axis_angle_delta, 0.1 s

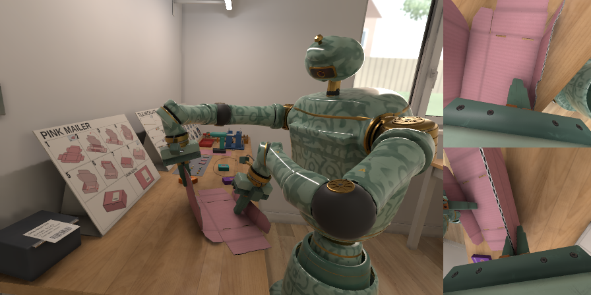R 581 -47 98, -21 0 -98, 98 4 -21, 2. L 428 11 16, 30 -28 -91, -95 -3 -30, 0. Base. Camera 684 625 377, -29 -93 -24, -96 29 5

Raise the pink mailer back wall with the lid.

right position: -0.1 -0.1 0.4; rotation: 0.12 -0.99 0.00 1.1; gripper: 0.0
left position: 0.0 0.0 -0.5; rotation: 0.64 0.76 0.04 0.3
base: 0.0 0.0 0.0
